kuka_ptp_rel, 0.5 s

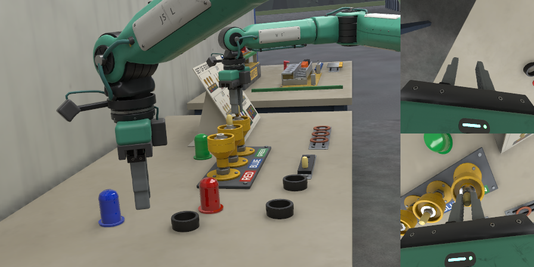R joints 98 58 -96 87 -86 90 -132, 636 -415 148, 0 0 -100, -32 -95 0, 14. L joints -43 134 29 94 121 -67 46, 603 405 182, 0 1 -100, 36 -93 -1, 34. Torso joints 589. Base. Camera 297 1076 442, 29 -93 -23, -96 -28 -8

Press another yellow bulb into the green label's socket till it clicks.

R: PTP_REL {A1 -1.78, A2 -0.17, A3 -0.31, A4 -0.29, A5 -0.75, A6 -1.77, A7 -0.13}
R: GRIP(7.5)
L: PTP_REL {A1 -0.33, A2 0.25, A3 0.14, A4 -0.38, A5 0.16, A6 -0.05, A7 -0.12}
